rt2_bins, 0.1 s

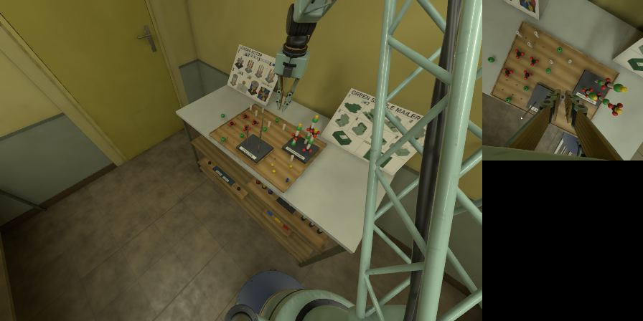R 798 364 263, 1 0 -100, 0 -100 0, 13. Base. Camera 47 241 784, 54 25 -80, 42 -91 0

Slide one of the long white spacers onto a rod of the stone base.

0 116 140 131 128 128 128 241 128 128 128
